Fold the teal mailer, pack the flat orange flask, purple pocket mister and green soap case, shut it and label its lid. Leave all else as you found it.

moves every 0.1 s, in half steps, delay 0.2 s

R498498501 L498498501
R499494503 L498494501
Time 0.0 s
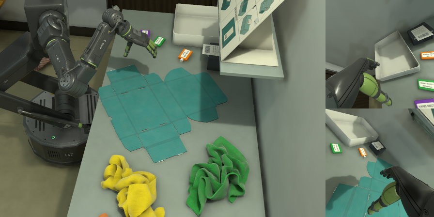C548 R485766570500600500599500516096t515488623i521606624m504606625r487607622l472604602e422764521 L514751674500600501401500484096t515512623i521394624m504394625r487393622l472396602e442728726

R499484503e500486500 L496484501e500486500
R496470501e497470499 L497470503e500472500
R496456501e500462500 L497458503e499462498
R497448503e510464505 L496450501e501458496
R499448503e508460504 L498450501e501456496
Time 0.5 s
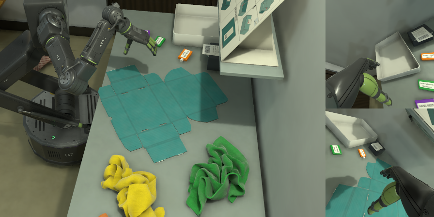C548 R485761570500600500599500516096t515488623i521606624m504606625r487607622l472604602e422761521 L514747674500600501401500484096t515512623i521394624m504394625r487393622l472396602e442725726

R499456503e497458499 L499456503e501458497
R498456501e497458499 L498458501e499458498
R498454501e500460500 L496456501e499458498
R498460501e497460499 L496460501e502462499
R497460503e497460499 L497458503e502460499
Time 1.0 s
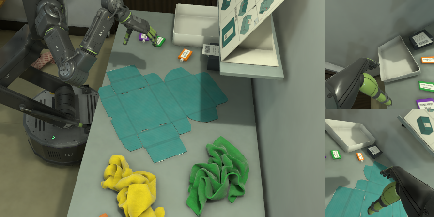C548 R485749570500600500599500516096t515488623i521606624m504606625r487607622l472604602e424750521 L514734674500600501401500484096t515512623i521394624m504394625r487393622l472396602e442713725

R497454503e500456500 L499456503e501458497
R497454503e500458500 L499456503e501458497
R498456501e497458499 L496456501e501458497
R498456501e497458499 L496456501e499458498
R496460501e497460499 L496462501e500462500
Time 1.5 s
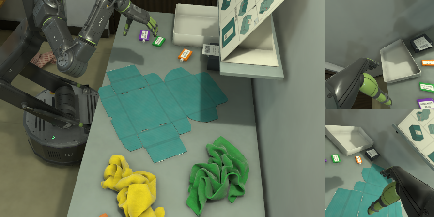C548 R485737570500600500599500516096t515488623i521606624m504606625r487607622l472604602e424738521 L514723674500600501401500483096t515512623i521394624m504394625r487393622l472396602e442701725

R497470503e487460494 L497472503e503468503
L497486503
hold
hold
L498494501
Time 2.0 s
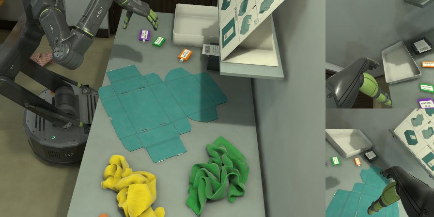C548 R485731570500600500599500516096t515488623i521606624m504606625r487607622l472604602e422728520 L514716674500600501401500484096t515512623i521394624m504394625r487393622l472396602e442692726

hold
hold
B499498500
B498494501
L496496499 B497488503
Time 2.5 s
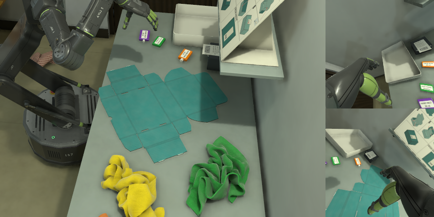C548 R485731570500600500599500516096t515488623i521606624m504606625r487607622l472604602e422728521 L514716674500600501401500484096t515512623i521394624m504394625r487393622l472396602e442693726

B496483504
R498498494 B494478505
B492473506
B491468507
B490464508
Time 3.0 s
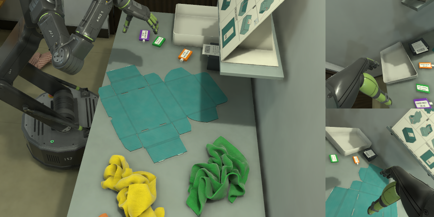C548 R485730563500600500599500517096t515488623i521606624m504606625r487607622l472604602e422728514 L513716667500600501402500482096t515512623i521394624m504394625r487393622l472396602e441692719

B489460508
B488456509
B488453510
B487449512
B486446512
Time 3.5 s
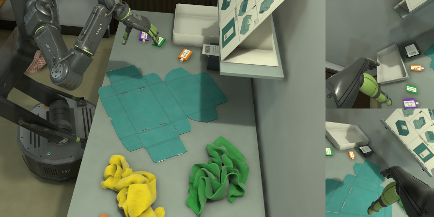C548 R485730544500600500598500520096t515488623i521606624m504606625r487607622l472604602e424728494 L510716649500600501402500479096t515512623i521394624m504394625r487393622l472396602e436692700

B485444512
B484442512
B484440513
B484439514
B483439514
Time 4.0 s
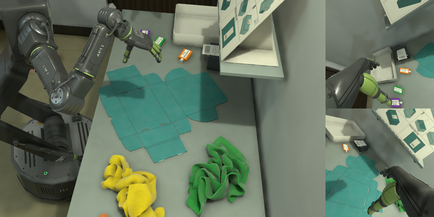C548 R488730518500600500597500525096t515488623i521606624m504606625r487607622l472604602e429728466 L507716624500600501403500474096t515512623i521394624m504394625r487393622l472396602e431693672

B483438513
B484438513
B484439513
B484440513
B484442513
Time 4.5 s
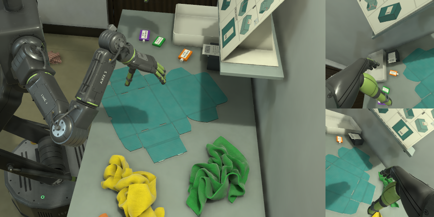C548 R491730488500600500595500530096t515488623i521606624m504606625r487607622l472604602e436728434 L505716595500600501405500469096t515512623i521394624m504394625r487393622l472396602e427693640

B485443513
B485446512
B486449511
B487452510
B488455510
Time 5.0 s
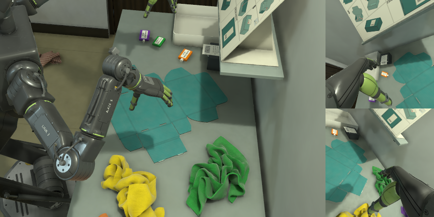C548 R496731462500600500594500534096t515488623i521606624m504606625r487607622l472604602e443729404 L505716569500600501406500465096t515512623i521394624m504394625r487393622l472396602e424693610

B489459509
B490463508
B491467507
B493472506
B494477505
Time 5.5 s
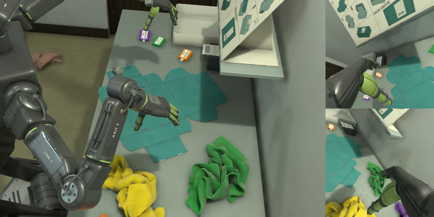C548 R500731443500600500593500538096t515488623i521606624m504606625r487607622l472604602e450729383 L505716550500600501408500462096t515512623i521394624m504394625r487393622l472396602e423693587

B495482504
B496487503
B498492502
hold
hold
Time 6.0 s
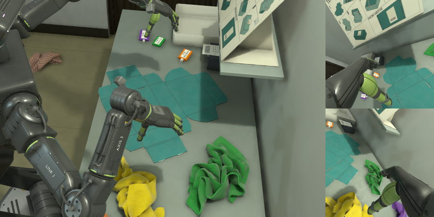C548 R503731434500600500592500539096t515488623i521606624m504606625r487607622l472604602e454729372 L506716542500600501408500460096t515512623i521394624m504394625r487393622l472396602e423693576

hold
L497498499
L497500491496500499500
L498504482489502498500
L500508475482502498500e499506504
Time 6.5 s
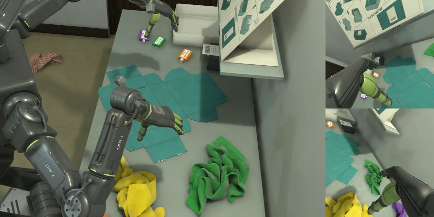C548 R503730434500600500592500539096t515488623i521606624m504606625r487607622l472604602e454729371 L506716542500600500408500460096t515512623i521394624m504394625r487393622l472396602e423693575

L499512468474502499500e498506507
L500514458463502498500e499512509
L498514448455500499500e498518511
L495508438449500499500e498520513
L490500429441498502500e497522516
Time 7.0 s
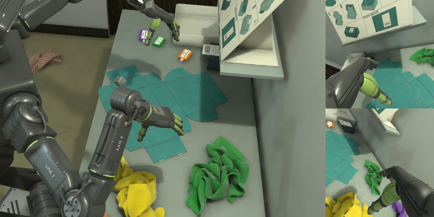C548 R503730434500600500592500539096t515488623i521606624m504606625r487607622l472604602e454728371 L507719531501597475408492463096t515512623i521394624m504394625r487393622l472396602e423695577

L487494426432494505500e496526518
L485484427423492510500e496526518
L484470429416490515500e496530518
L482454436410486521500e491534522
L485442450404482530500e489536523
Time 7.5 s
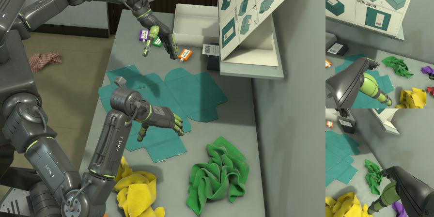C548 R503730434500600500592500539096t515488623i521606624m504606625r487607622l472604602e454729371 L504717509500564423410466472096t515512623i521394624m504394625r487393622l472396602e422701582

L489430468398480536500e487536524
L494426489395478544500e485540524
L503426516391476551500e483544525
L515434543389474558500e483540523
L527450569387474563500e482540521
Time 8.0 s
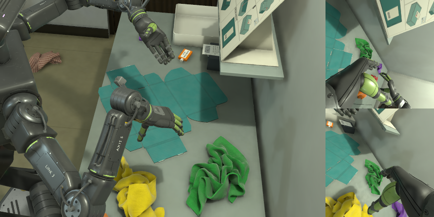C548 R503730434500600500592500539096t515488623i521606624m504606625r487607622l472604602e454729371 L503696499512476404432427509096t515512623i521394624m504394625r487393622l472396602e419710588

L534474590386472568500
L540502607386472572500
L539536616385472577500
L534570620388470578500
L522602617390466579500
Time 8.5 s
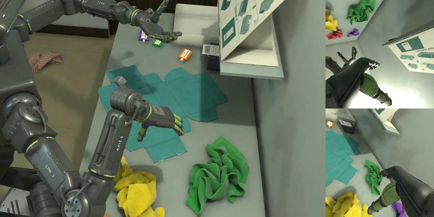C548 R503730434500600500592500539096t515488623i521606624m504606625r487607622l472604602e454729371 L514688524567430476467443575096t515512623i521394624m504394625r487393622l472396602e412721595

L506630606393464580500
L484648593398462578500
L465638582404458570500
L452610574409456560500e469520515
L442590565414454552500e466504518
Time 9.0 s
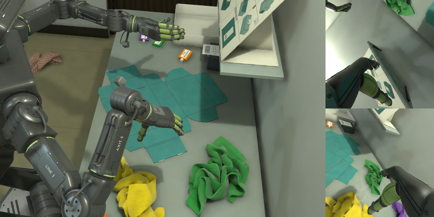C548 R503730434500600500592500539096t515488623i521606624m504606625r487607622l472604602e454729371 L517724556589508544455508589096t515512623i521394624m504394625r487393622l472396602e404730600

L435580557420450545500e469504515
L429574546425448541500e472508512
L426568537433448539500e472506512
L425560529442450535500e474502511
L425552522450452533500e474500511
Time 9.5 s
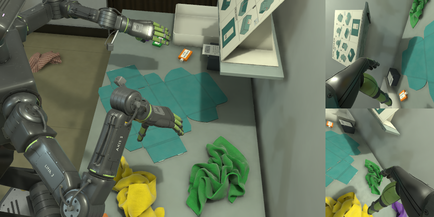C548 R503730434500600500592500539096t515488623i521606624m504606625r487607622l472604602e453728371 L499751571548578541414532539096t515512623i521394624m504394625r487393622l472396602e395734605

L428544517456454531500
L433536513461456529500
L436530510469460526500
L443524507476464521500
L449518505479468518500
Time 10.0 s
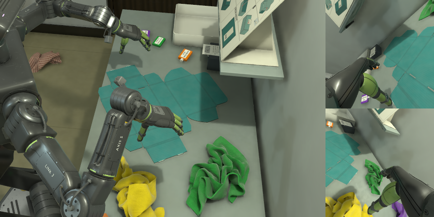C548 R503730434500600500592500539096t515488623i521606624m504606625r487607622l472604602e454728371 L478765575509599514401511487096t515512623i521394624m504394625r487393622l472396602e387735607

L457514505484474516500
L465510504488480515500
L473506503493486509500
L482504502496490506500
hold
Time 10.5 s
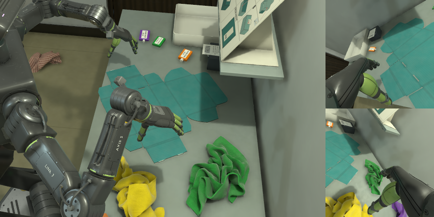C548 R503730434500600500592500539096t515488623i521606624m504606625r487607622l472604602e454729371 L466770575492600497408492462096t515512623i521394624m504394625r487393622l472396602e383736609

hold
hold
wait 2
L496496499
hold
hold
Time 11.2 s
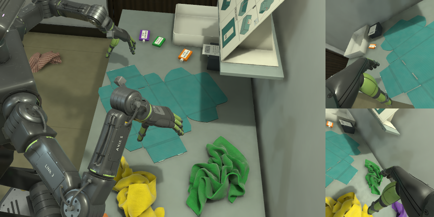C548 R503730434500600500592500539096t515488623i521606624m504606625r487607622l472604602e454729371 L464771576490599496409490459096t515512623i521394624m504394625r487393622l472396602e383736609

hold
R512536534499500503500t500511501i500489501m500488500r500488500l500491504 L521528512t500489501i500511501m500512500r500512500l500509505e508504497
R527576569496500508500 L546558522
R533594586495498510500t500512501i500489500m500488500r500489500l500494503 L556570527t500487501i500513500m500512500r500511500l501509504
R532592584495498510500t500505500i500496500m500495500l501496502 L556570527t500488500i500511500m500512500r500512500l501509503
R529590581496500508500t500504500m500499500r500497500 L554568526499500498500t500488500i500512500m500512500r500512500l500508502
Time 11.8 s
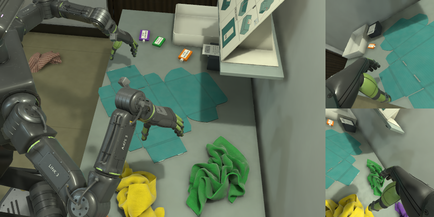C548 R505739441497600499592503539084t515497624i521596626m504597625r488597622l472597606e459734376 L469777578490599496409490459084t515503624i521404626m504403625r488403622l472403606e385738608

R528588579496500508500t500512501i500494501m500497500 L546562522t500499500i500501500m500500499r500507500l500506501
R528588579496498508500t500504500i500498500m500499500 L526536512t500491500i500505500m500502500r500505500l500506500
R531590580496498508500t500498500m500499500 L508512504t500497500m500505500l500504500
R531590580496500508500i500502499 Lm500505501
R531590580494500508500 Lt500498500m500501500
